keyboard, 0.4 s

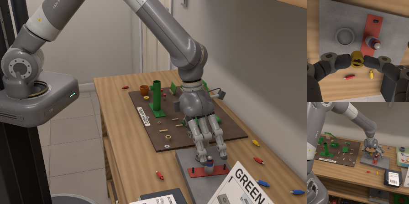R 141 568 826, 15 98 -15, 28 -19 -94, 18, tips 0 -23 157, 30 99 174, 0 18 160, -30 95 176. Camera 675, 0 46 89, 100 0 0

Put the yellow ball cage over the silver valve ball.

> d26 f2 s38 i5 q4 j7 x15 index 0 -2 0
